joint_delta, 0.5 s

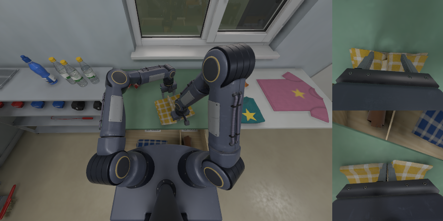R joints -34 48 -19 121 -18 17 14, 370 -84 779, 5 2 -100, -40 92 0, 3. L joints -3 76 39 61 -59 72 -110, 567 -19 794, -5 -2 -100, 34 -94 0, 75. Torso joints 485. Base. Head 0 60. Camera 40 0 1482, 50 0 -87, 0 -100 0

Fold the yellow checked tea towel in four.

R499500500500500500500498 L496491504492507514493500 B500500500
